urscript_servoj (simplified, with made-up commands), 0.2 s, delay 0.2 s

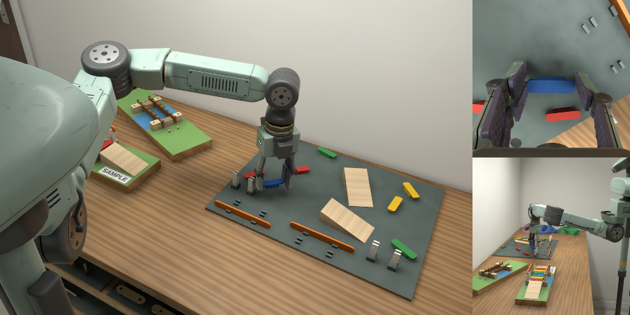R joints -25 107 91 101 74 86 -117, 677 -228 56, 0 0 -100, -66 75 0, 57. Torso joints 619. Base. Camera -66 -453 693, 74 32 -60, 41 -91 2
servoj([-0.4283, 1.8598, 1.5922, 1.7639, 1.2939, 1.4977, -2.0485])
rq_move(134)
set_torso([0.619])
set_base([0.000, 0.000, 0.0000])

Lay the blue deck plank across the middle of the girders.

servoj([-0.4767, 1.9301, 1.5077, 1.7235, 1.2095, 1.5761, -2.0015])
rq_move(154)
